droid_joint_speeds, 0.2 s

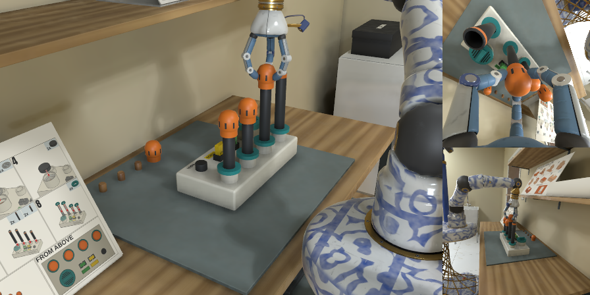R joints 75 57 85 76 -47 95 -108, 479 -251 1093, -4 16 -99, -33 93 16, 38, tips 0 -25 144, 25 15 145, -23 15 145. Torso joints 561. Base. Camera -24 709 1433, 50 -74 -45, -84 -55 -2

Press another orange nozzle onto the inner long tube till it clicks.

[-0.02, -0.03, 0.01, -0.06, 0.03, 0.05, -0.02, 0.83, 0.000, 0.000, 0.000, 0.000, 0.000, 0.000, 0.000, 0.000, 0.000, 0.000, 0.000, 0.000, 0.00]
